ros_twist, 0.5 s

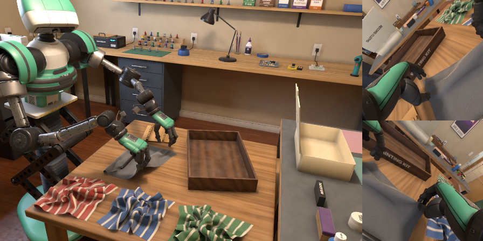R 608 -181 810, 11 2 -99, 99 11 11, 0, tips 17 44 122, 23 56 125, 6 54 123, -10 43 56, -22 42 51. L 620 31 802, 6 -2 -100, -99 12 -6, 44, tips 14 -17 124, 25 -77 126, 7 -77 125, -10 -41 65, -21 -40 59. Base. Camera 1040 -1003 1425, -29 86 -42, 94 34 4

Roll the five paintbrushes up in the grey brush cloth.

right_twist: {linear: {x: 0.000, y: 0.000, z: 0.000}, angular: {x: 0.00, y: 0.00, z: 0.00}}
right_gripper: {position: 0.000}
right_thumb: {thumb_x: 0.000, thumb_y: 0.000, thumb_z: 0.000}
right_index: {index_x: 0.000, index_y: 0.000, index_z: 0.000}
right_middle: {middle_x: 0.000, middle_y: 0.000, middle_z: 0.000}
right_ring: {ring_x: 0.000, ring_y: 0.000, ring_z: 0.000}
right_little: {little_x: 0.000, little_y: 0.000, little_z: 0.000}
left_twist: {linear: {x: 0.022, y: -0.003, z: -0.030}, angular: {x: 0.01, y: 0.09, z: -0.03}}
left_gripper: {position: 0.048}
left_thumb: {thumb_x: 0.002, thumb_y: -0.001, thumb_z: 0.000}
left_index: {index_x: 0.000, index_y: 0.000, index_z: 0.000}
left_middle: {middle_x: 0.000, middle_y: 0.000, middle_z: 0.000}
left_ring: {ring_x: 0.000, ring_y: 0.000, ring_z: 0.000}
left_little: {little_x: 0.000, little_y: 0.002, little_z: 0.001}
cmd_vel: {linear: {x: 0.000, y: 0.000}, angular: {z: 0.000}}
